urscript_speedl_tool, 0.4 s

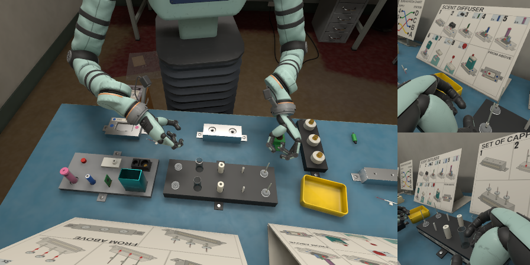R -49 510 365, 81 56 18, 22 -1 -98, 18, tips 13 18 91, 14 61 91, 5 37 63. L 203 541 317, -52 60 -61, -76 0 65, 6, tips 15 -26 90, 15 -53 92, 5 -37 63. Camera 618, -1 81 59, 100 1 0

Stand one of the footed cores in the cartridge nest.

speedl(in_tool([0.000, 0.000, 0.000, 0.00, 0.00, 0.00]), a=5) # right
rq_move(197) # right
set_thumb([0.000, 0.000, 0.000]) # right
set_index([0.000, 0.000, 0.000]) # right
set_middle([0.000, 0.000, 0.000]) # right
speedl(in_tool([-0.005, -0.002, 0.085, -0.01, -0.01, 0.03]), a=5) # left
rq_move(236) # left
set_thumb([0.000, 0.000, 0.000]) # left
set_index([0.000, 0.000, 0.000]) # left
set_middle([0.000, 0.000, 0.000]) # left
